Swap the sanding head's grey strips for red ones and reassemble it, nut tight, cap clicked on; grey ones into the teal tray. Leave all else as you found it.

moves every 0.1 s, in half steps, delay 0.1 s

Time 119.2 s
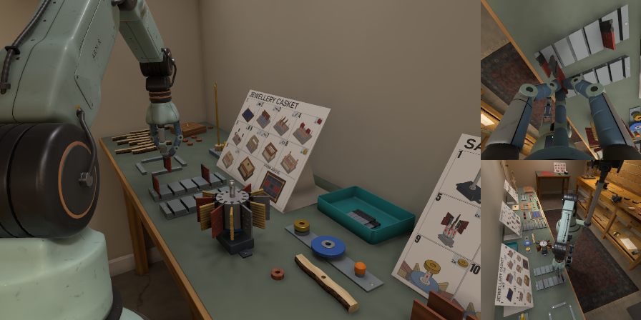C520 R446576485500600500593500464000t500494645i509506646m494503645e445476407

R548448448500404500500
R551464441500394500500
R552476439499390498500
R552484439499388498500
R552488439497388499500
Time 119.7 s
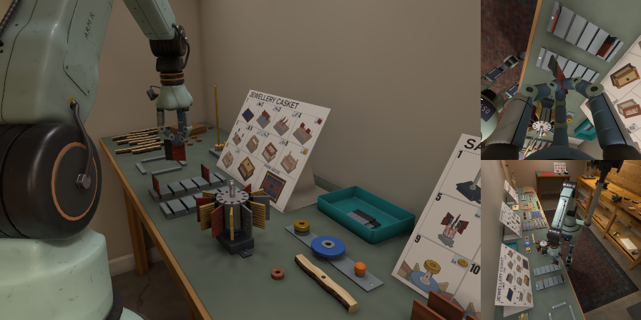C520 R459566469500600501581500558000t500494645i509506646m494503645e450463393

R552492439497388499500
R552498439499388498500
R552500439499388498500
R551502440499388498500
R552506439499386498500
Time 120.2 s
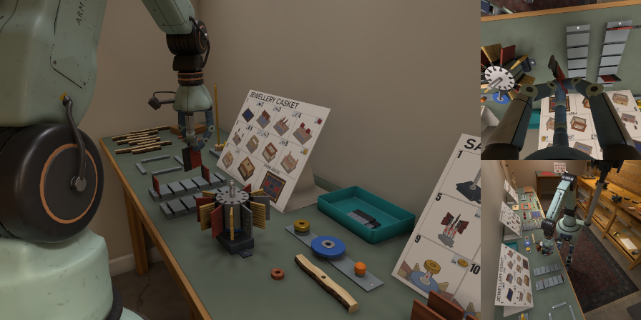C520 R472566454500600501499499600000t500494645i509506646m494502645e453457384

R551508440497390499500
R547508446497400499500
R540510454499416498500
R527510469499442498500
R515508481499466498500
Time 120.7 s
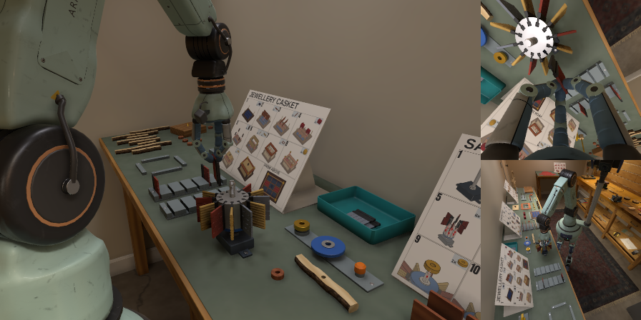C520 R484568439500600500421500561000t500494645i509506646m494502645e457453376

R507506492500482500500
R503502496
R502500499499498498500
R500500500
hold
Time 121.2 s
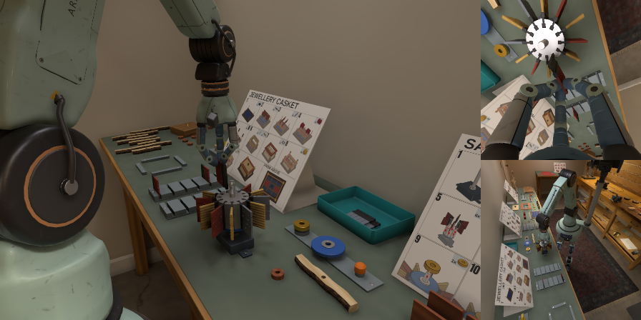C520 R486569437501600500414501551000t500494645i509506646m494502645e457453376

hold
hold
R500504500497494504500
R502506499495488507500
R503506501
R500506500499498503500
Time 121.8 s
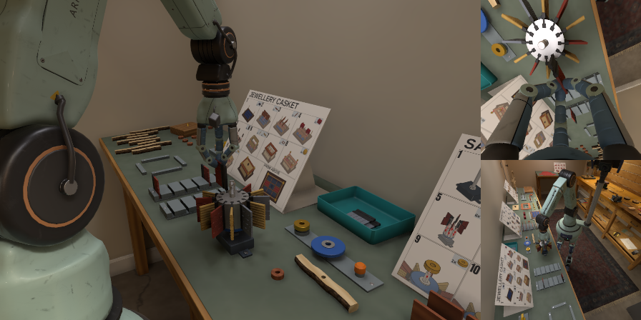C520 R486570437498600497411499546000t500494645i509506646m494502645e458454378

R499508498
R499510498
R500506500
hold
hold
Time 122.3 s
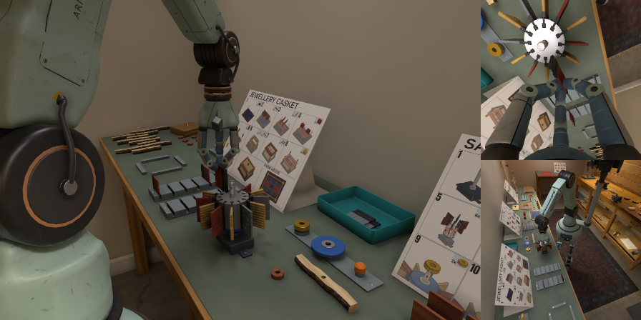C520 R486572437497600497411498546000t500494645i509506646m494502645e459455378

R500516500
R500532500
R500544500
R500550500
R500546500
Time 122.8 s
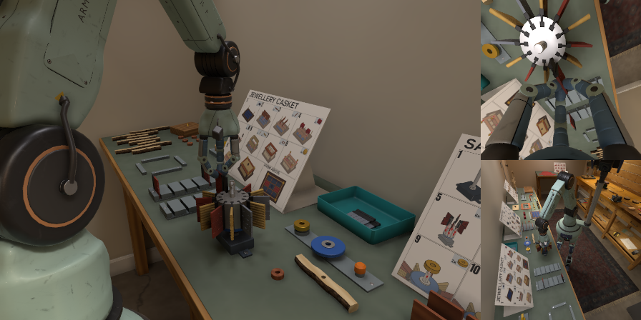C520 R486579437497600497411498546000t500494645i509506646m494502645e461458383

R500536500
R499520498
hold
R500500500
hold
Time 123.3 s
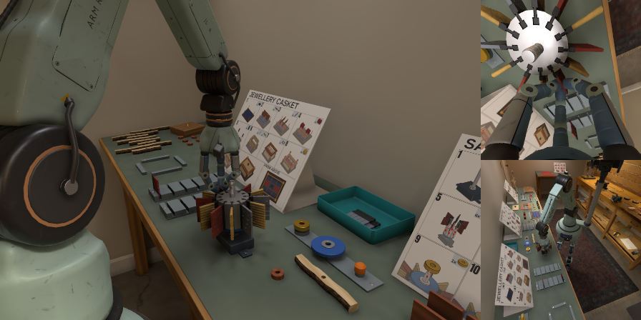C520 R486586437497600497411498546000t500494645i509506646m494502645e462460386

Rt500514491i481488487m518490487
Rt500505497i493496496m507496496
Rt500499500i501500500m499501500
Rt500497500i503502500m497502500
Rt500496500i503502500m497502500
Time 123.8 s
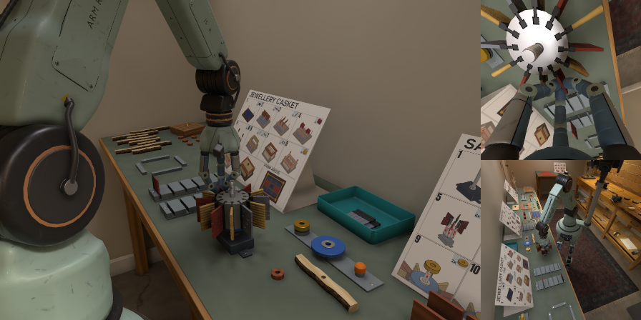C520 R486586437497600498411498546003t500492646i511507647m493503645e462460386

hold
hold
Rt500497500i499499500m498502501
Ri499499500m497502501
Rm497502501
Rt500499501m498502501
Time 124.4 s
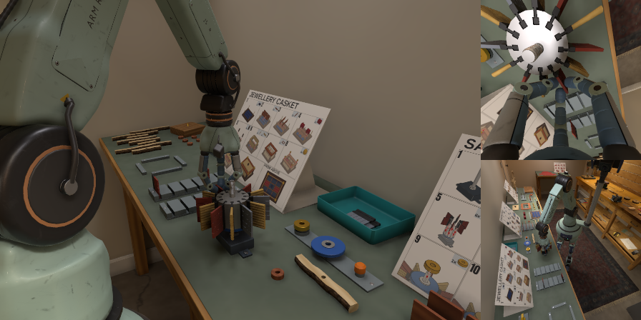C520 R486586437497600497411498546011t500486646i512507646m489506646e462460386

Ri501500500
Rt500499500
R500498500
R500480500
R504458500500502500500
R516436492499518498500
